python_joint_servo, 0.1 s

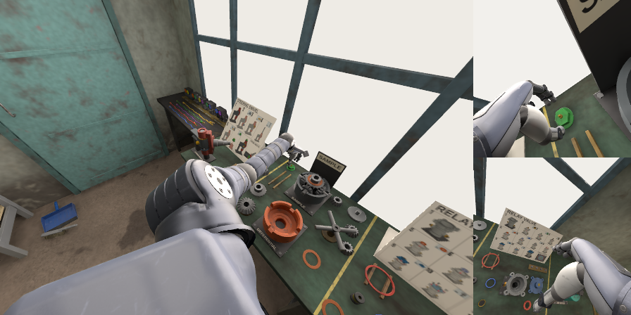R joints 106 47 -72 115 78 -98 65, 500 -166 473, 0 0 -100, 100 0 0, 96, tips 15 -12 123, 21 106 124, 4 106 125, -13 107 122, -28 104 102. L joints 34 33 5 50 29 -54 -10, 626 557 56, 0 0 -100, -96 -28 0, 50, tips 15 -14 124, 23 -79 126, 7 -79 125, -10 -41 66, -22 -39 60. Torso joints 731. Base. Head 68 43. Camera 81 77 695, 28 68 -68, 93 -38 0
right.servo_j([1.846, 0.815, -1.263, 2.001, 1.355, -1.704, 1.134])
right.gripper.move(0.096)
right.move_thumb(0.015, -0.012, 0.123)
right.move_index(0.021, 0.106, 0.124)
right.move_middle(0.004, 0.106, 0.125)
right.move_ring(-0.013, 0.107, 0.122)
right.move_little(-0.028, 0.104, 0.102)
left.servo_j([0.598, 0.580, 0.093, 0.877, 0.513, -0.950, -0.166])
left.gripper.move(0.050)
left.move_thumb(0.015, -0.014, 0.124)
left.move_index(0.023, -0.079, 0.126)
left.move_middle(0.007, -0.079, 0.125)
left.move_ring(-0.010, -0.041, 0.066)
left.move_little(-0.022, -0.039, 0.060)
torso.move(0.731)
base.move(0.000, 0.000, 0.000)
head.move(1.185, 0.749)

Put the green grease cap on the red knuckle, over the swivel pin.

left.servo_j([0.594, 0.576, 0.094, 0.868, 0.515, -0.937, -0.170])
left.move_thumb(0.015, -0.015, 0.124)
left.move_middle(0.006, -0.079, 0.125)
left.move_little(-0.021, -0.039, 0.059)
